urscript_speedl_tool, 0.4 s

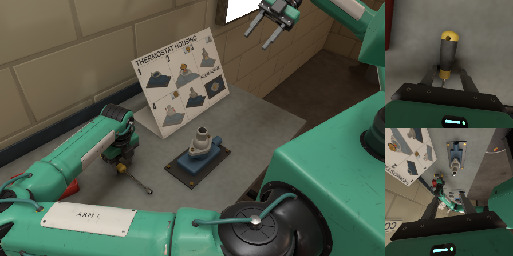R 211 350 783, -58 71 -40, 74 26 -62, 56. L -185 722 595, -4 100 3, 65 0 76, 60. Base. Camera 738, 4 67 74, 100 -6 0

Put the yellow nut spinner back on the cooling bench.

speedl(in_tool([0.000, 0.000, 0.000, 0.00, 0.00, 0.00]), a=5) # right
rq_move(126) # right
speedl(in_tool([0.002, -0.001, -0.057, 0.00, 0.00, 0.00]), a=5) # left
rq_move(116) # left
set_base([0.000, 0.000, 0.000])
